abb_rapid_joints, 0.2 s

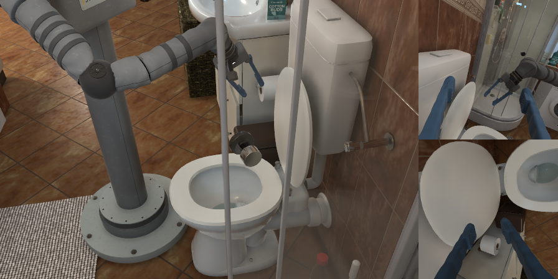R joints 58 12 -70 87 -149 80 91, 573 115 851, 26 45 -85, -66 -56 -50, 49. L joints -39 33 43 139 -86 49 -56, 392 323 1063, 81 -58 -8, -57 -81 9, 124. Camera 1066 -864 1507, -44 65 -62, 85 53 -6
T_ROB_R: MoveAbsJ [57.6,12.3,-70.0,87.1,-148.8,80.1,91.0], vmax, fine, tool0;
T_ROB_R: g_MoveTo 49.0;
T_ROB_L: MoveAbsJ [-38.6,33.5,42.5,139.5,-86.2,48.6,-55.6], vmax, fine, tool0;
T_ROB_L: g_MoveTo 124.0;

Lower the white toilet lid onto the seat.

T_ROB_R: MoveAbsJ [64.9,3.8,-72.8,73.7,-146.6,78.3,91.4], vmax, fine, tool0;
T_ROB_L: MoveAbsJ [-38.6,33.4,42.6,139.4,-86.1,48.7,-55.7], vmax, fine, tool0;
